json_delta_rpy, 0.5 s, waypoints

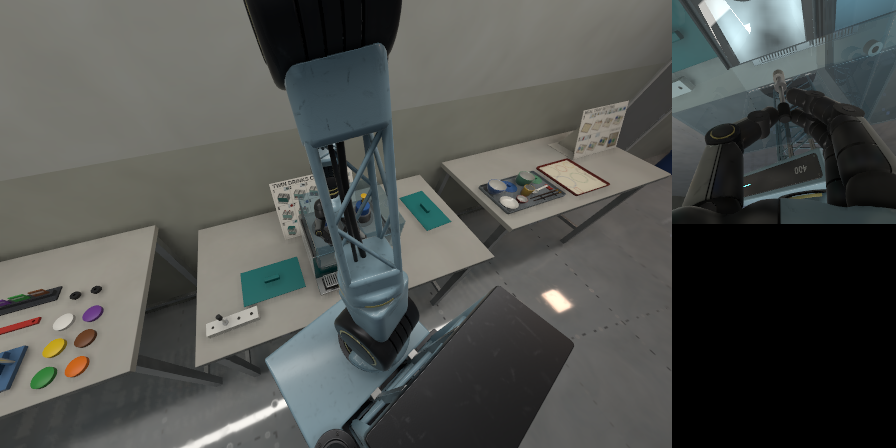R 360 -131 332, -32 9 -94, -59 -79 12, 13, tips 0 -19 176, 30 11 177, 0 18 178, -30 108 171. Base. Camera 0 156 992, 49 -39 -78, -62 -79 0

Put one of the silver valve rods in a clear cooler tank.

{"arm": {"position": {"x": 1.6, "y": 0.2, "z": -22.9}, "rotation": {"roll": 0.0, "pitch": 0.1, "yaw": -0.1}, "grip": 0.00, "thumb": {"thumb_x": 0.0, "thumb_y": 3.5, "thumb_z": -1.2}, "index": {"index_x": 0.0, "index_y": 0.7, "index_z": 0.4}, "middle": {"middle_x": 0.0, "middle_y": -7.8, "middle_z": -2.9}, "ring": {"ring_x": 0.0, "ring_y": 2.7, "ring_z": -2.0}}}
